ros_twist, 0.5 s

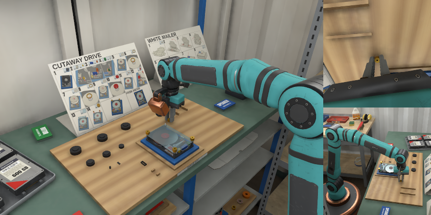R 693 -247 34, 0 -1 -100, -100 3 0, 15. Base. Camera 170 556 647, 50 -71 -51, -81 -58 1

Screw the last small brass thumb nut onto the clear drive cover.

twist: {linear: {x: -0.043, y: 0.101, z: 0.085}, angular: {x: -0.01, y: 0.00, z: 0.77}}
gripper: {position: 0.009}
cmd_vel: {linear: {x: 0.000, y: 0.000}, angular: {z: 0.000}}
